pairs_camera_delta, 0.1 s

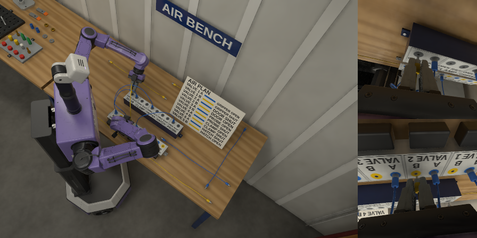R -304 20 1758, 14 -3 99, -90 -42 12, 13. L -299 -190 1839, -34 84 43, 90 42 -12, 13. Base. Camera 1657, 11 -47 -87

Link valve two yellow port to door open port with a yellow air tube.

R: position x=+0 y=+3 z=+8 grip=-13 | L: position x=-1 y=+4 z=+6 grip=-13 | base forward=+0 left=+0 turn_left=+0.0
